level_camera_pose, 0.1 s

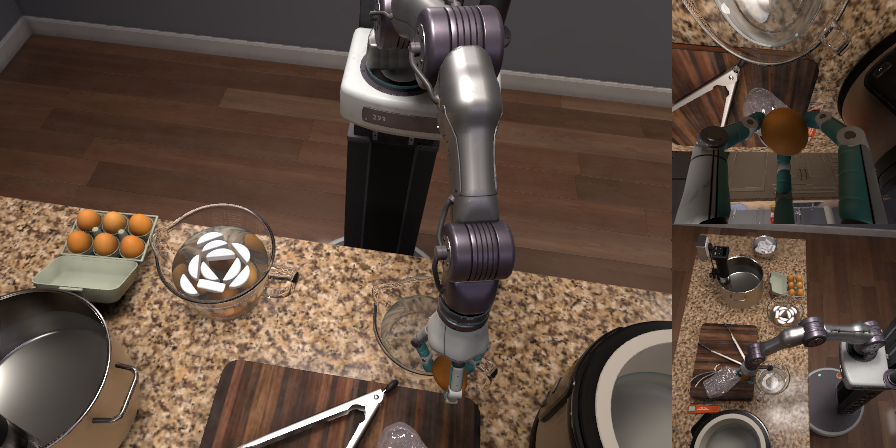R 155 715 268, 1 97 -23, 82 -14 -56, 41, tips 0 -27 123, 24 14 123, -23 13 123. Camera 906, 1 81 58, 100 -1 0
R539679317501597477582486444041t500500500i500500500m500500500

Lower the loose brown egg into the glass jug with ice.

R528675325499598482577489437026t500509497i488493496m511494496
